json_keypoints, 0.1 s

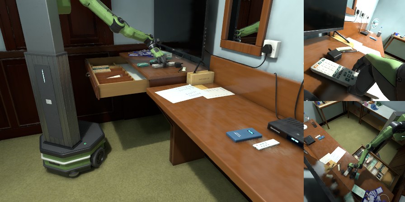R 361 -672 824, 20 -18 -96, -67 -74 0, 42, tips 15 17 124, 24 74 125, 6 74 125, -10 43 57. Base. Camera -1244 -1148 1226, 87 30 -39, 33 -94 0
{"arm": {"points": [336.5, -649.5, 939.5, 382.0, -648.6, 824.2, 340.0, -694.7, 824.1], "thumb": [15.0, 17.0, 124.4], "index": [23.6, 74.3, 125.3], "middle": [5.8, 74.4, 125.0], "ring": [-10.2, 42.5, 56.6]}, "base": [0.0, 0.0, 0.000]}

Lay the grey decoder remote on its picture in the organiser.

{"arm": {"points": [334.9, -643.6, 954.9, 377.2, -653.7, 840.5, 345.2, -688.8, 841.7], "thumb": [18.7, 52.8, 114.1], "index": [21.7, 54.9, 120.2], "middle": [5.4, 57.1, 119.6], "ring": [-10.2, 42.6, 56.6]}, "base": [-0.2, 0.0, 0.000]}
